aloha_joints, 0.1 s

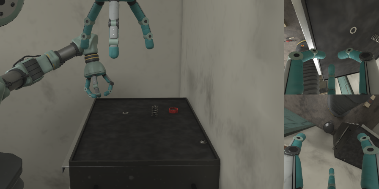R joints 145 -12 -126 35 -82 147 73, 452 48 385, 0 0 -100, 0 100 0, 142, tips 0 -82 147, 71 41 147, -71 41 147. L joints 68 87 -42 57 -139 138 -49, 343 692 87, 21 -25 -95, 86 50 6, 36, tips 0 26 133, 23 -13 132, -23 -13 132. Torso joints 351. Camera 492 -645 474, 2 96 -27, 100 -2 0
[1.194, 1.515, -0.731, 1.003, -2.424, 2.407, -0.856, 0.25, 0.000, 0.026, 0.133, 0.023, -0.013, 0.132, -0.023, -0.013, 0.132, 2.528, -0.217, -2.208, 0.605, -1.434, 2.566, 1.273, 1.00, 0.000, -0.082, 0.147, 0.071, 0.041, 0.147, -0.071, 0.041, 0.147, 0.351]

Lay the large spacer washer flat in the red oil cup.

[1.433, 1.402, -0.973, 0.937, -2.559, 2.410, -0.710, 0.26, 0.000, 0.026, 0.133, 0.023, -0.013, 0.133, -0.023, -0.013, 0.133, 2.528, -0.211, -2.198, 0.619, -1.430, 2.552, 1.292, 1.00, 0.000, -0.082, 0.147, 0.071, 0.041, 0.147, -0.071, 0.041, 0.147, 0.351]
